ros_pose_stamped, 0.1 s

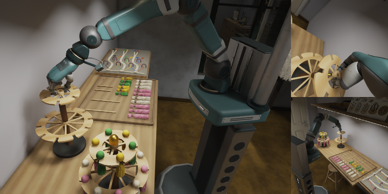R 733 61 286, 19 -32 -93, 85 53 -1, 11, tips 15 29 124, 15 64 125, 6 45 63. Base. Camera 568 741 658, -20 -83 -51, -98 20 6
pose: {position: {x: 0.7330, y: 0.0614, z: 0.2858}, orientation: {x: 0.475, y: 0.859, z: -0.094, w: 0.164}}
gripper: {position: 0.0109}
thumb: {thumb_x: 0.0154, thumb_y: 0.0288, thumb_z: 0.1239}
index: {index_x: 0.0150, index_y: 0.0644, index_z: 0.1252}
middle: {middle_x: 0.0063, middle_y: 0.0449, middle_z: 0.0635}
base: {forward: 0.0000, left: 0.0000, turn_left: 0.000}

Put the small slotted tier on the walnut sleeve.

pose: {position: {x: 0.7335, y: 0.0626, z: 0.2846}, orientation: {x: 0.475, y: 0.859, z: -0.092, w: 0.167}}
gripper: {position: 0.0000}
thumb: {thumb_x: 0.0165, thumb_y: 0.0427, thumb_z: 0.1199}
index: {index_x: 0.0179, index_y: 0.0504, index_z: 0.1202}
middle: {middle_x: 0.0063, middle_y: 0.0450, middle_z: 0.0634}
